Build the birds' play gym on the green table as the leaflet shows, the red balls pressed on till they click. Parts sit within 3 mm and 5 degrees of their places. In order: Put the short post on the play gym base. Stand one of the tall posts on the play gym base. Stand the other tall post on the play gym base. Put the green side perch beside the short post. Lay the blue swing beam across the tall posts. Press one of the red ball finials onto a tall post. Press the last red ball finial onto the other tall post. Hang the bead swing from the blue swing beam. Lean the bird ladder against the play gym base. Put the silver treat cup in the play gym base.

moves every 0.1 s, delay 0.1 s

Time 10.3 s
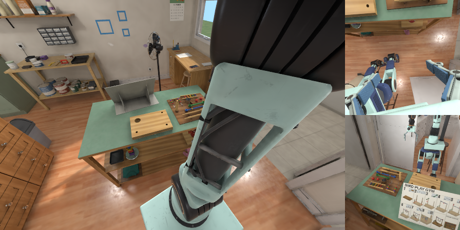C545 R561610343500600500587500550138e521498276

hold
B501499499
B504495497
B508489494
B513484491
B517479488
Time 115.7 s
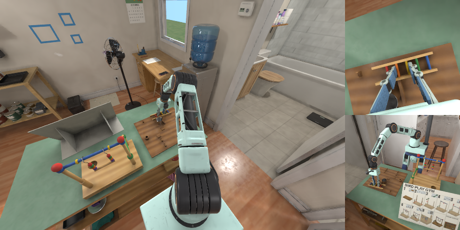C545 R475676435479597515583510555038e511558355

R492466496499496499500
R486471492498491498500
R482476490497487498500
R482479488496483498500
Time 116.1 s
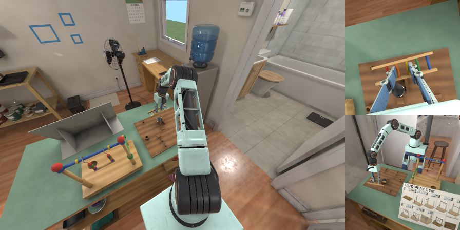C545 R471662433479597512577509563038e510550352

R481481487495481497500
R480483485495482497500
R479485484496482498500
R480485483496481498500
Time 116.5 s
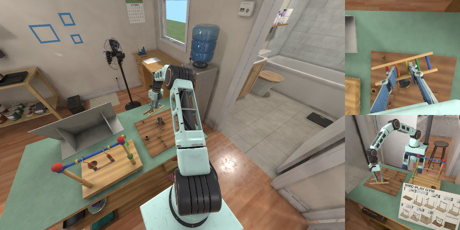C545 R462654426481598500558511581038e506550352

R481487482495481497500
R480488480495481497500
R481489480496482497500
R481489479496482498500
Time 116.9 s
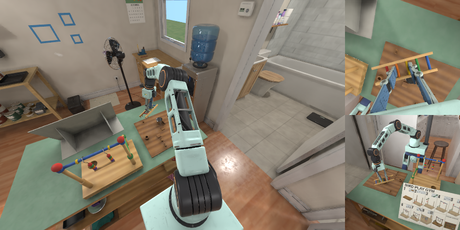C545 R453648418487599489534515593038e500551351

R481490478495482498500
R481491478495481497500
R483491478496481497500
R482491476496481497500
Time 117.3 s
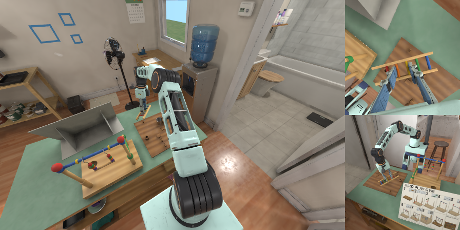C545 R445644409495598480507520598038e493552350

R483492476496482497500
R483494476495482497500
R484495475495482497500
R485495475495482498500
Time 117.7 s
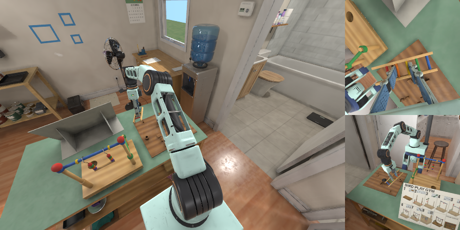C545 R438640398506596474481527594038e486553348

R485494475496481498500
R485495474496481497500
R485496474496482497500
R486497474495482497500
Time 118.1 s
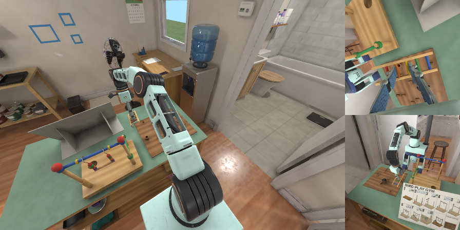C545 R431638387518594472457533584038e478553345

R487497474495482497500
R486498473495481497500
R486498472496481497500e486501492
R488499473496482497500e488500492
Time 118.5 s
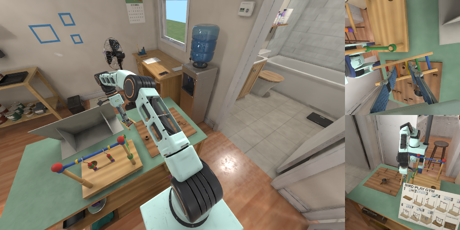C545 R425637376530591472437541566038e471554341

R489499473495482498500e486499490
R488500473495482498500e485499488
R488500472496481497500e485500488
R489501472496481497500e486500488
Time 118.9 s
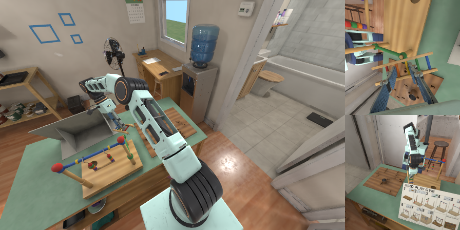C545 R420637364540588476423547543038e465554337

R489502472495482498500
R490502472495482498500
R491504472496482497500
R491504473496482497500
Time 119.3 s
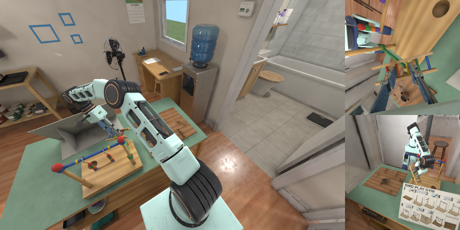C545 R415638352550585483417552517038e459554331

R491505473496482497500
R492507472496481498500
R493509472496481498500
R494510473495482498500
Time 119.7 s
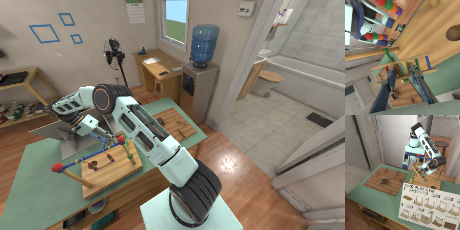C545 R412641340557582493418556490038e453554325

R495512476495483497500
R497514480496485498500
R499514486497488499500
R501513492498491499500
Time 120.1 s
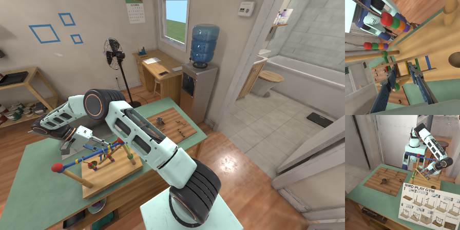C545 R410646330560580503425558467038e448555320

R502510497499493499500
R501507499499496500500
R500503500499498500500
R500502500500498500500
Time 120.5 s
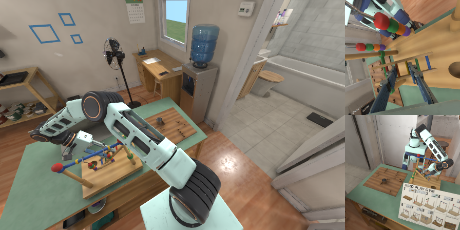C545 R410650328561579507429558459038e447556319

R500501500500499500500
hold
hold
hold
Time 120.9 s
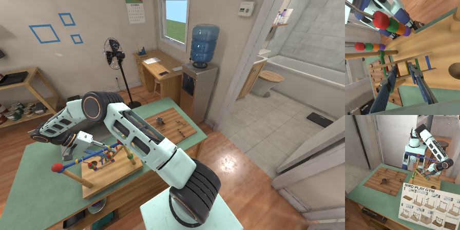C545 R410651328561579507430558458038e447556319

R501501500
R502502501
R502503502
R502503502
R503504502501499499500
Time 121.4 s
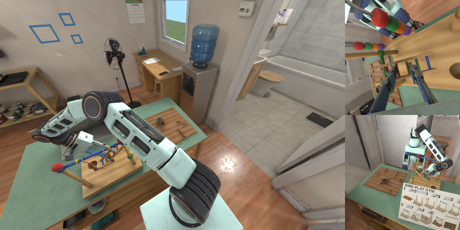C545 R411651329561579507430558458038e447557320

R503504502
R502504501
R502504501
R503504502
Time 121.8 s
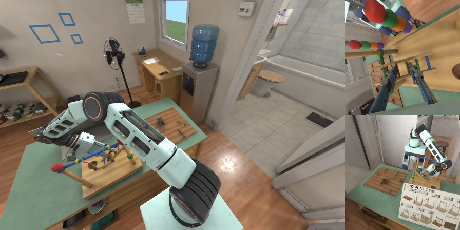C545 R412653330561579509431559458038e447557320

R503504502
R503504502
R503504501
R503505501
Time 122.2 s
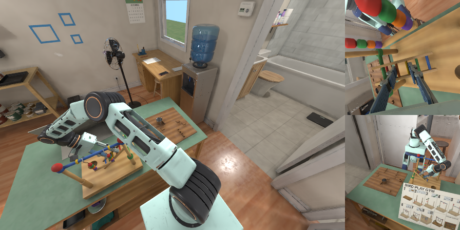C545 R413655330561579508431559458038e447557321

R502505502
R502504502
R503504502
R503503501
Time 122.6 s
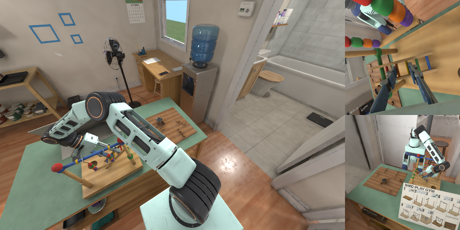C545 R414657331561579508431559458038e447558321

hold
hold
hold
R500501501
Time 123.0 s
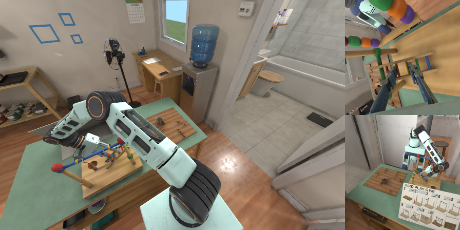C545 R415658331561579508431558458038e448558322

R501502501
R500500500
hold
hold
hold
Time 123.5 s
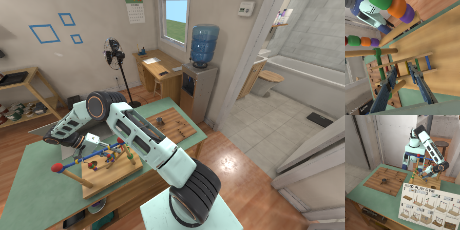C545 R415658331561579508431558458038e448558322

hold
hold
R500500500500500500514
hold
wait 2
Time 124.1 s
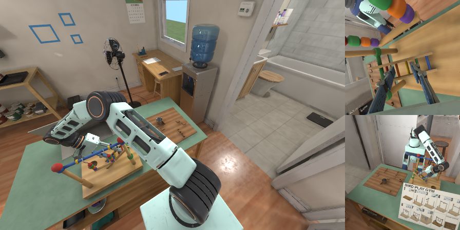C545 R415658331561579508430558458053e448558322

hold
hold
R492490499
R484479499500501500500
R481470502501504502500
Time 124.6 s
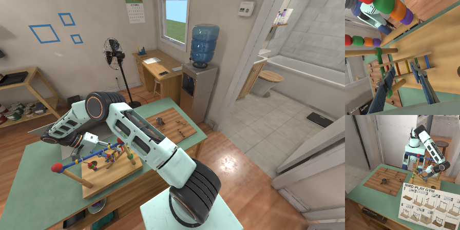C545 R413655331561579508430558458053e447558321

R486467509502508504500
R497468522503512506500
R509472533504515507500
R519477541505516508500
